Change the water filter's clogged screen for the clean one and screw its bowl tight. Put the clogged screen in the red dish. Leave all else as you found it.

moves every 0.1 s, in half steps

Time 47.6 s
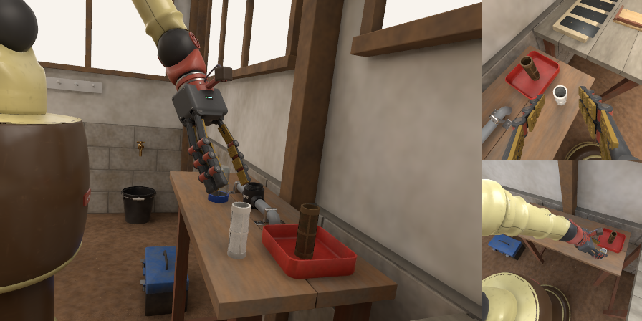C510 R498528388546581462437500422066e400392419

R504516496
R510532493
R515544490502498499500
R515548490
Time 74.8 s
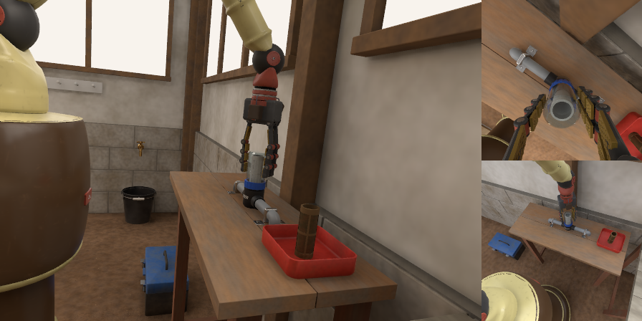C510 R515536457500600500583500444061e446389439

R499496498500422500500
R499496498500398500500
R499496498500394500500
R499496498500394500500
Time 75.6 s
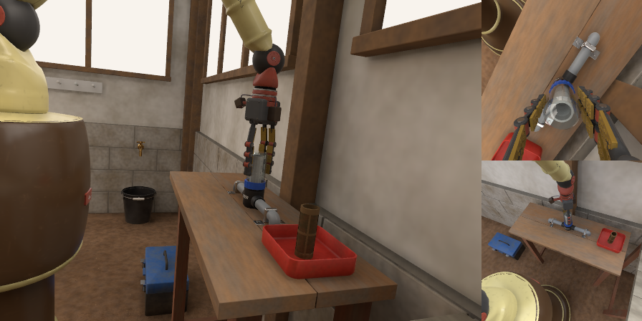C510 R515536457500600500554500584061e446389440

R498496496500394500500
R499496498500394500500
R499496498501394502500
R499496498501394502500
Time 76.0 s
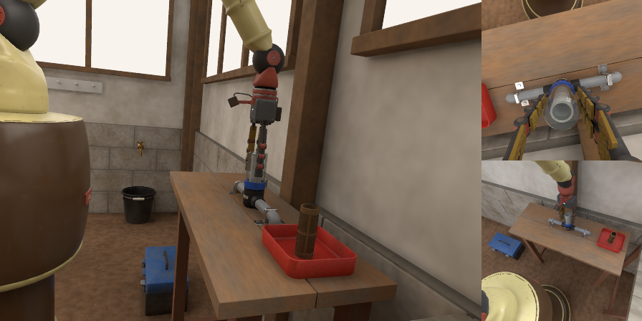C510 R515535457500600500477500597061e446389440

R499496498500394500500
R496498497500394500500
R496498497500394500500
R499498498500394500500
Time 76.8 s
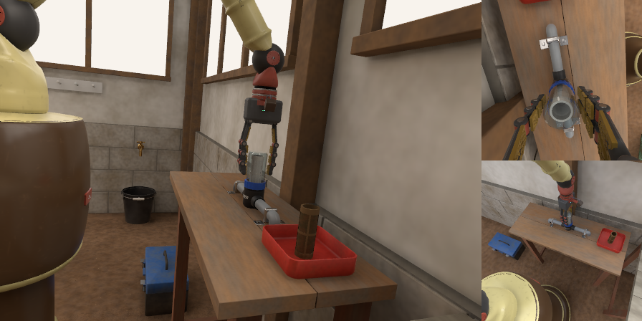C510 R515535457500600500404500473061e445389440

R497498499500394500500
R497496499500394500500
R496496497500396500500
R498496496501428502500
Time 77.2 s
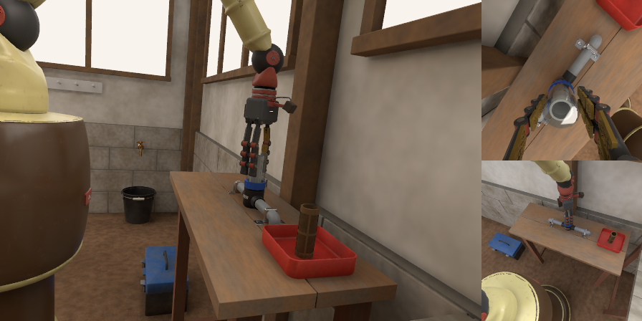C510 R514535457500600500450500414061e445389440

hold
R499498498502496499500
R497498499502500499472
hold
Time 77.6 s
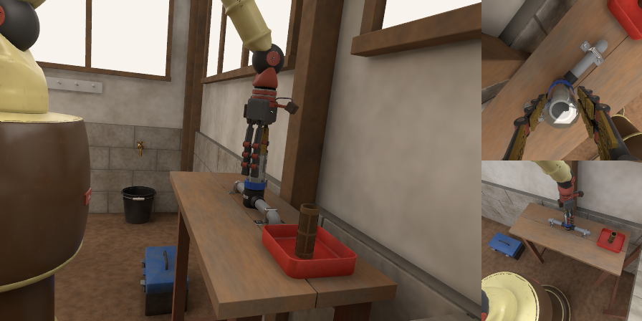C510 R515535457500600501455500411061e445389439

hold
hold
hold
hold
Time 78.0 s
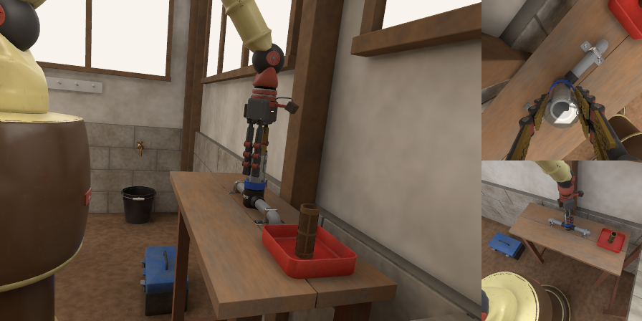C510 R515535458500600501455501411050e445389439

hold
hold
R497498495498504501500
R497498495498536501500
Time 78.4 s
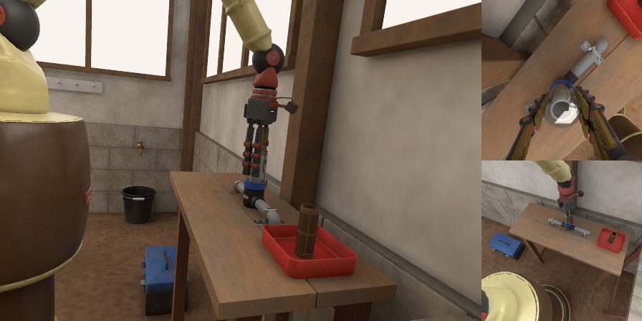C510 R515535458500600501454501411050e445389439

R497498495497578499500
R497498495497602499500
R497498495498608501500
R497498495500608500500
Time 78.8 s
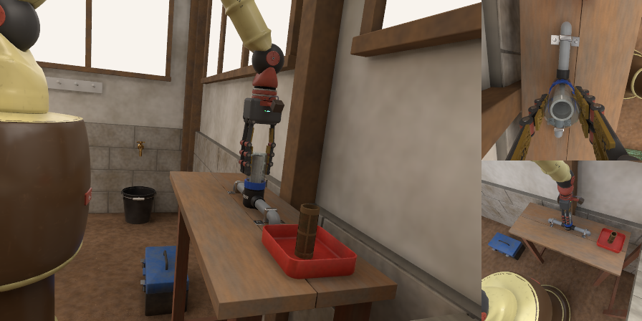C510 R515535458501600500405501469050e445389439

R497498495500608500500
R497498495498608501500
R496498496498608501500
R496498496500608500500
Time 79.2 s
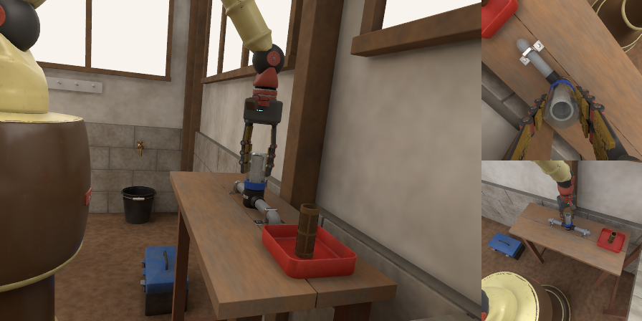C510 R515535458500600500408500538050e445389440

R496498496500608500500
R496498496498608501500
R496498496498608501500
R494498496500608500500
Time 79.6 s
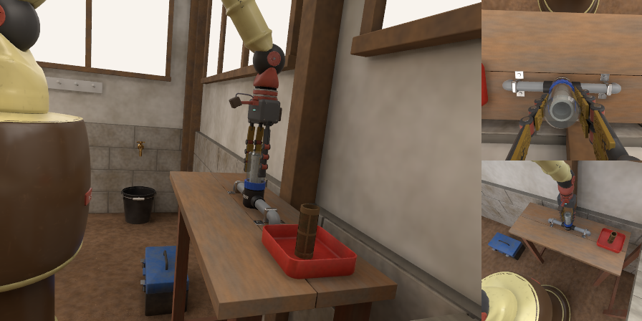C510 R515536457500600500473500596050e445389439

R494498496498608501500
R494498496498608501500
R494498496498608501500
R495498498498608501500
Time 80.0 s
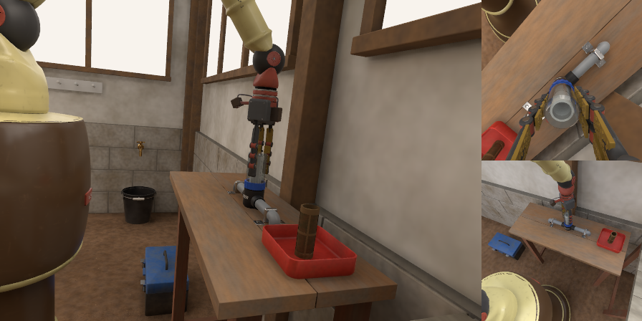C510 R515536457500600500551500586050e445389439

R495498498498608501500
R495498498498608501500
R496498497498608501500
R497498499498608501500
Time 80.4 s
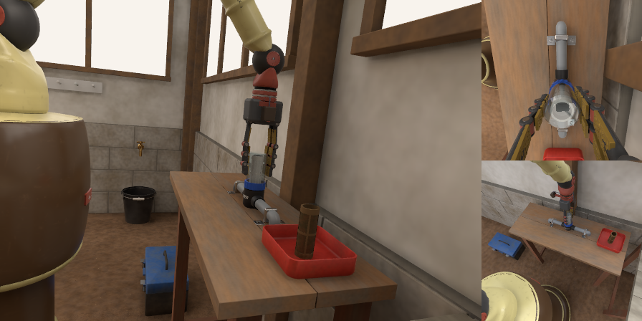C510 R515536457500600501597500522050e445389439

R497498499498608501500
R497498499498608501500
R497498499500604500500
R497498499500570500500
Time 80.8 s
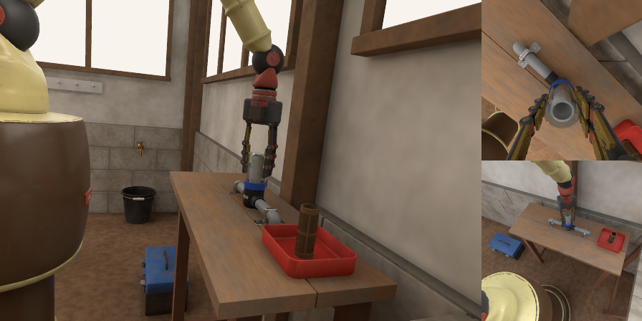C510 R515536457500600500589500454050e445390439

R499498498500528500500
hold
hold
R499498498500500500511
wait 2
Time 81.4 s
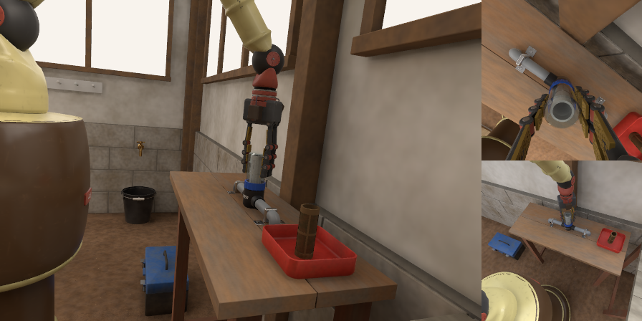C510 R515536457500600500582500443050e445390439

hold
hold
hold
hold
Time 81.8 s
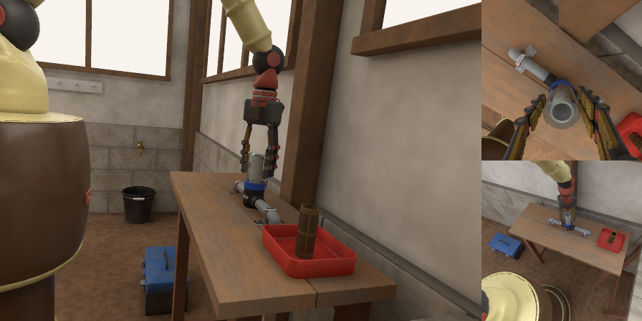C510 R515536457500600500582500443061e445390439

R496496497
R496496497500484500500
R499496498500446500500
R499496498500412500500
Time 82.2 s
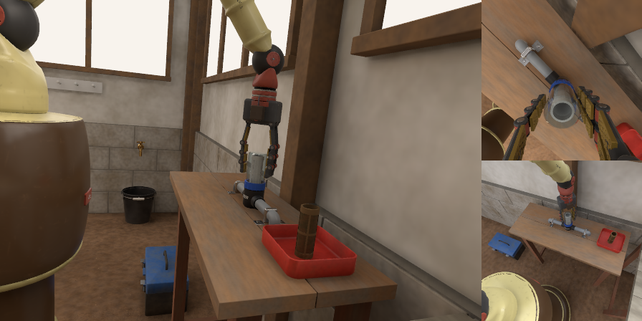C510 R515536457500600500595500468061e445390439

R498498496501400502500
R498498496501398502500
R499496498500398500500
R499496498500398500500
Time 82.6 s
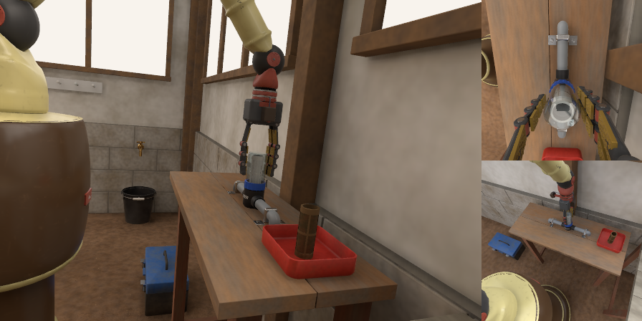C510 R515536457500600500590500543061e445390440

R497496499501400502500
R498498496501400502500
R498498496502398499500
R498496496502398499500
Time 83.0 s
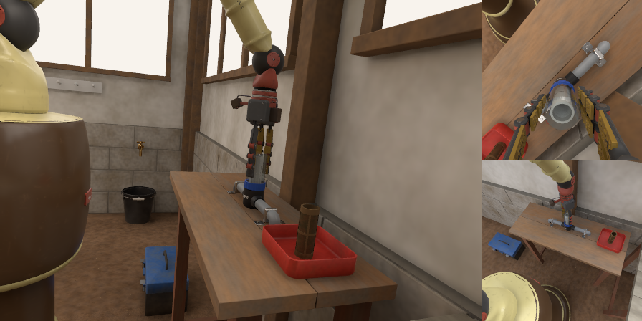C510 R515536457500600500535500594061e445390439

R499496498500400500500
R499498498500400500500
R497498499501398502500
R499496498500398500500
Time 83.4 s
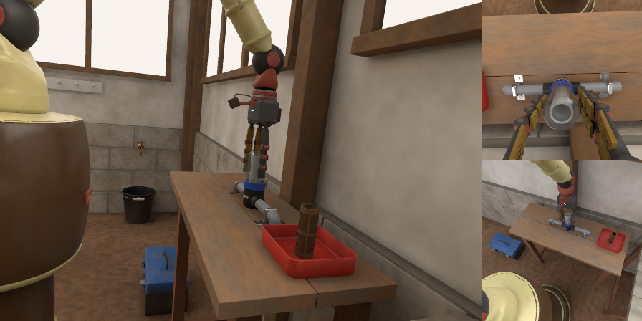C510 R515536457500600500460500592061e445390439

R499496498500398500500
R496496497500400500500
R498498496500400500500
R499498498500398500500
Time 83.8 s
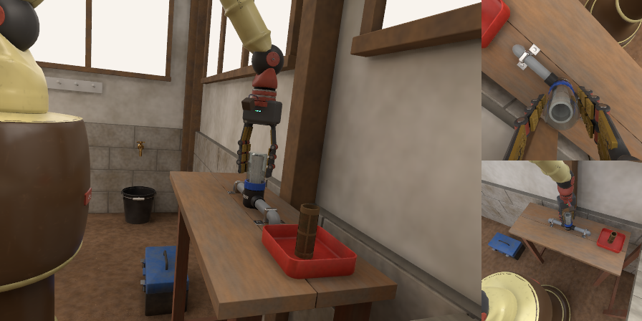C510 R515536457500600500408500539061e445390440

R499498498501398502500
R499496498501400502500
R499496498502400499500
R499496498502398499500
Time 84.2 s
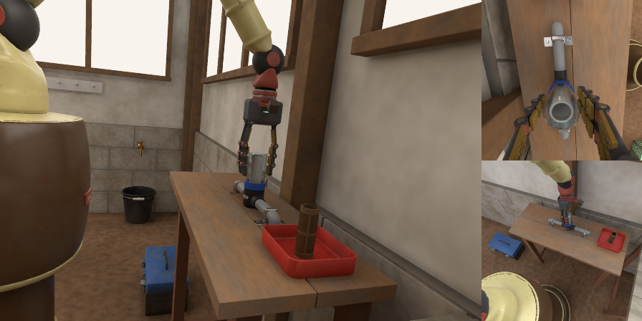C510 R515536457500600500407500464061e445390439

R496496497500398500500
R498496496500414500500
R499498498500454500500
hold
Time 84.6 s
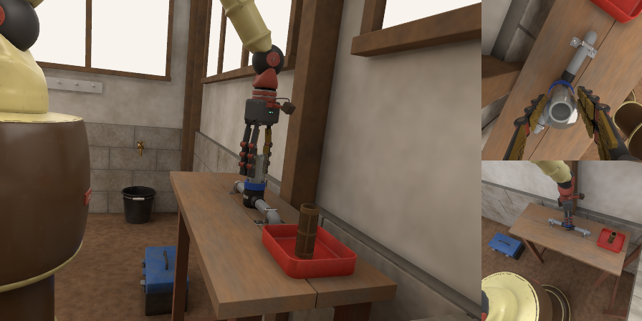C510 R515536457500600500435500424061e445390439

hold
R497496499500500500472
hold
hold
hold
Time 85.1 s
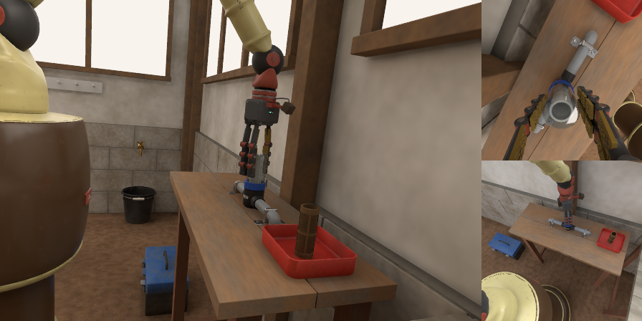C510 R515536457500600500436500424058e445390440

hold
Re518496500
R497496495
hold
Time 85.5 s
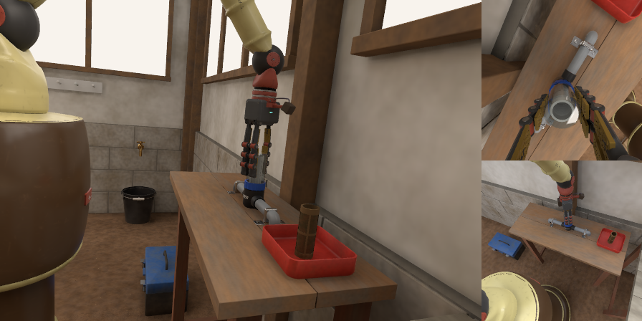C510 R515536458500600500435500424050e445389440

R497496495500516500500
R497496495500554500500
R497498495500588500500
R497498495500600500500
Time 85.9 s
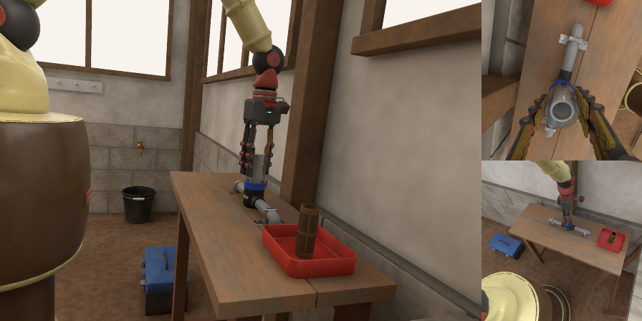C510 R515536458500600500418500443050e446389440

R497498495499602498500
R497498495499602498500
R496498496499600498500
R496498496499600498500
